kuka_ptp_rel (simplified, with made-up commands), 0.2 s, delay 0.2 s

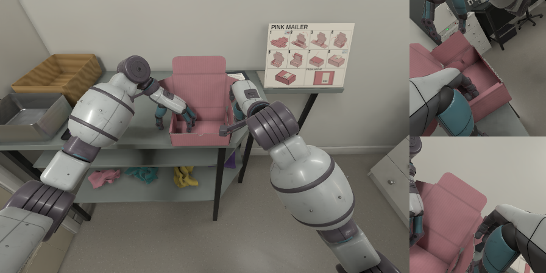R joints 54 24 -26 129 -3 -74 34, 741 -105 146, 58 4 -81, 81 6 58, 52, tips 21 22 153, 29 94 155, 6 94 154. L joints 75 25 -30 87 72 -95 -54, 772 118 25, 3 4 -100, -1 100 4, 90, tips 21 -3 153, 29 -112 155, 6 -114 155. Torso joints 395. Base. Head 0 46. Camera 227 0 527, 70 0 -71, 0 -100 0

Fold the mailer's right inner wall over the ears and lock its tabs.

R: PTP_REL {A1 3.54, A2 -2.90, A3 -1.23, A4 -3.87, A5 3.01, A6 -7.28, A7 -0.36}
R: GRIP(51.2)
L: PTP_REL {A1 -0.02, A2 0.03, A3 0.03, A4 -0.02, A5 0.03, A6 0.01, A7 -0.05}
L: GRIP(92.6)
